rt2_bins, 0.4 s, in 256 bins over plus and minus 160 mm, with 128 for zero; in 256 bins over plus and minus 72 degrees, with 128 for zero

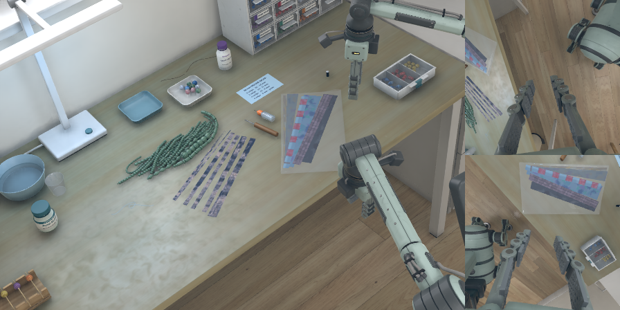R 431 -519 234, 6 -4 -100, -13 -99 3, 48. L 419 -151 211, 0 -30 -95, -65 72 -23, 33. Camera 418 860 1390, 18 -69 -70, -98 -13 -13

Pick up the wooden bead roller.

0 184 108 105 126 122 119 193 169 63 111 110 153 172 193
